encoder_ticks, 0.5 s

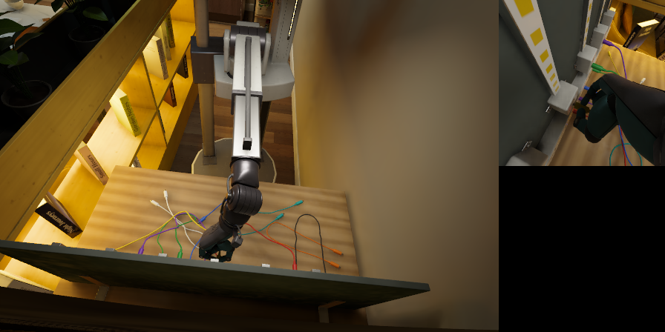R joints 7 88 210 -23 -70 109, 820 -152 157, 46 21 -86, -16 -94 -31, 0, tips 17 37 105, 19 57 104, 7 32 70, -8 29 64, -17 31 57. Torso joints 705. Base. Camera 1011 -161 899, -57 15 -81, 12 99 9
2130,3047,210,1789,1257,3286,0,17,37,105,19,57,104,7,32,70,-8,29,64,-17,31,57,705,0,0,2048

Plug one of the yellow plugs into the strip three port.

2130,3046,212,1789,1258,3286,0,21,58,86,23,39,91,7,32,71,-8,29,63,-17,30,58,705,0,0,2048
